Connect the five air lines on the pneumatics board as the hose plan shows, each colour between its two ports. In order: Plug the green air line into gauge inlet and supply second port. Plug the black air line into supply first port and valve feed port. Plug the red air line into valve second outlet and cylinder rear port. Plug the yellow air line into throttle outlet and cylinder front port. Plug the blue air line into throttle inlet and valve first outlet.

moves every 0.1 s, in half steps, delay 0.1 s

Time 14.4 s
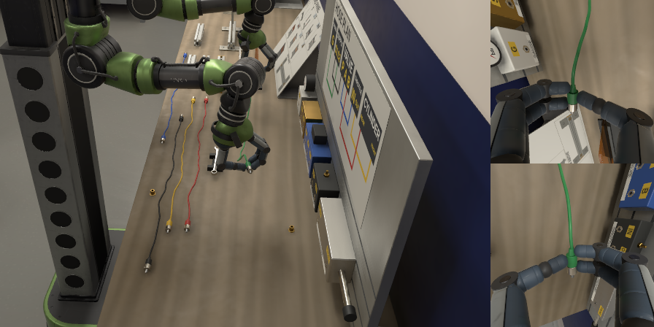C536 R512669484539591512587459526008t500486628i512511630m488511630e422616502 L522671616536591481416541536008t500514628i512489630m488489630e431616612

R490448642509454484500 L440438505491544486500
R481450641510452486500 L439442503491546488500
R472450640510452486500 L441448500493546488500
R468456635510450488500 L448456498497546491500
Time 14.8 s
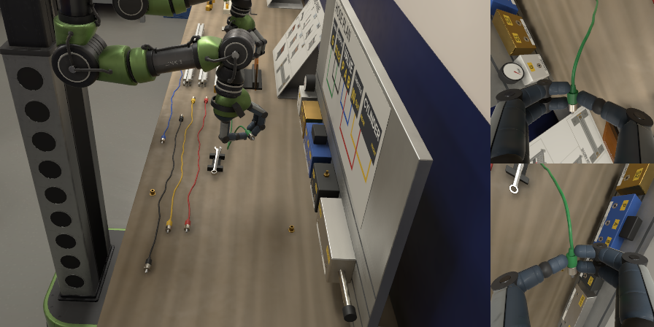C536 R511661506542587525575451544008t500486628i512511630m488511630e415615501 L513661617537587467430549551008t500514628i512489630m488489630e421616611

R470464632509448488500 L458470496500546494500
R479482623505448492500 L476486492505546496500
R492502613501446496500 L491504488508546499500
R513524600493448498500 L512522481513546500500
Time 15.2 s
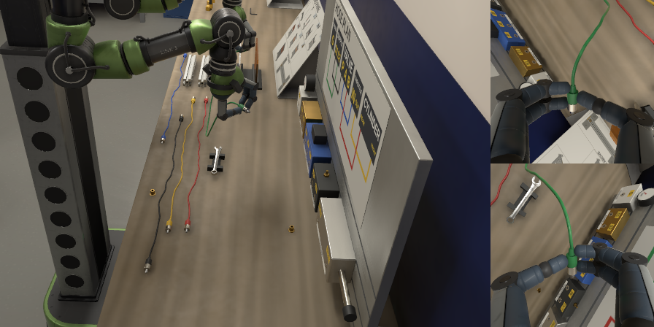C536 R507655526539583539558445560008t500486628i512511630m488511630e412615498 L506655616532585458446553566008t500514628i512489630m488489630e416615609

R532544588488448502500 L530538476516546503500
R549560576482450504500t500504498m500496498 L545552466518544504500
R560568565479452506500t500505498i500495497m500495498 L556560460519542506500
R564570558477452506500 L561564452521542505500
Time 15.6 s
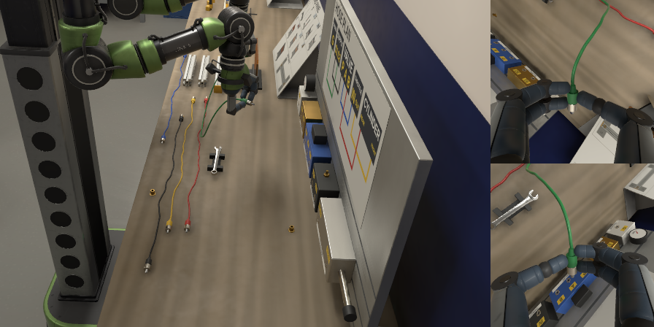C536 R511661542526586543537450578008t500486628i512511630m488511630e426616501 L510661612519589458466546582008t500514628i512489630m488489630e422616611

R562566554475452507500 L562562448523542504500
R558560553475452507500 L560562442523542504500
R555554552475454507500 L559562440523542504500
R557556552475454507500 L563566439522540503500
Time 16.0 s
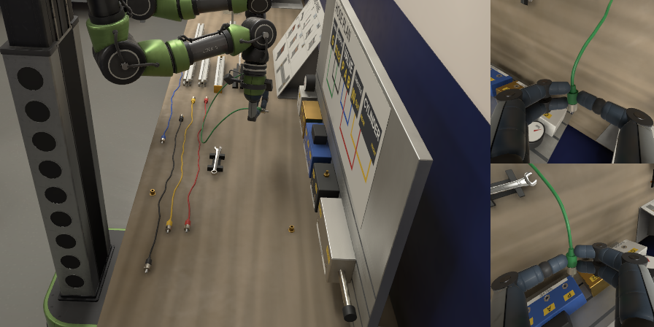C536 R519671550514592538520460590008t500486628i512511630m488511630e437615507 L519670606509593465482536591008t500514628i512489630m488489630e431616611

R561560550475456507500 L567572437520540503500
R562562541479462508500 L564570449515532501500
R560562531483470506500 L558566462511524500500
R549554516 L545552477
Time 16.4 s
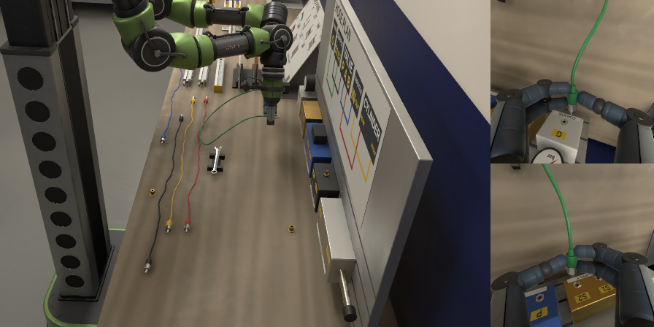C536 R530682558501596526498474596008t500486628i512511630m488511630e456609519 L530682596500597475502525597008t500514628i512489630m488489630e446613607

R534542507 L530540489
R520526501 L517524494
hold
hold
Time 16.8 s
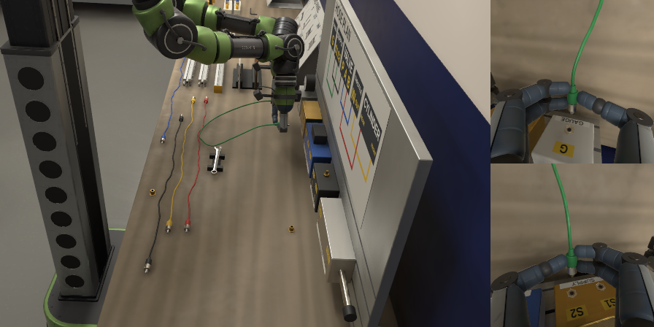C536 R535688559498597523492477597008t500486628i512511630m488511630e462605522 L535688594498597477506523597008t500514628i512489630m488489630e451612606

hold
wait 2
L498498501
R500498500 L500498500
R515498499 L514496497
